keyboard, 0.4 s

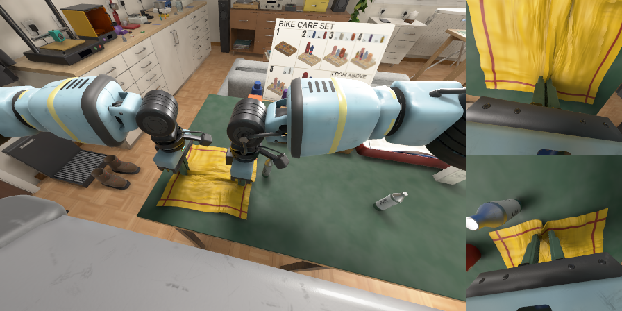R 28 404 231, 0 100 0, -20 0 -98, 20. L -149 404 259, 0 100 0, -22 0 -97, 2. Base. Head 12 52. Camera 417, 0 79 62, 100 0 0

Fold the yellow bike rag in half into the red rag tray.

R> s3 x11 L> x2
